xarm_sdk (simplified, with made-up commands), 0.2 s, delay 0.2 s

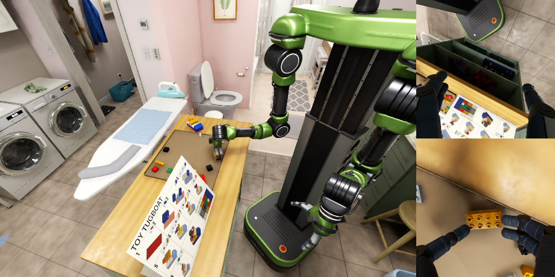R 332 -381 36, 0 -1 -100, 34 94 -1, 48, tips 0 -33 130, 12 32 131, -12 32 131. L 360 212 164, 4 -40 -92, 56 77 -31, 126, tips 0 75 145, 12 -74 147, -12 -74 147. Base. Camera 787 325 880, -37 -66 -65, -84 54 -6
right.set_servo_cartesian([331.6, -380.7, 35.7, -179.4, 0.0, 159.8])
right.set_gripper_position(324)
right.move_thumb(0.0, -33.2, 130.3)
right.move_index(11.5, 32.0, 131.1)
right.move_middle(-11.5, 31.9, 131.1)
left.set_servo_cartesian([360.1, 211.5, 163.6, -161.4, 14.6, 148.6])
left.set_gripper_position(850)
left.move_thumb(0.0, 75.2, 145.4)
left.move_index(11.5, -74.1, 146.5)
left.move_middle(-11.5, -74.1, 146.5)
base.move(0.0, 0.0, 0.0)

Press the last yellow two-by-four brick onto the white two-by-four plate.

right.set_servo_cartesian([330.3, -381.3, 24.1, -179.4, 0.0, 159.8])
right.set_gripper_position(325)
right.move_thumb(0.0, -33.7, 130.6)
right.move_index(11.5, 31.6, 131.2)
right.move_middle(-11.5, 32.0, 131.1)
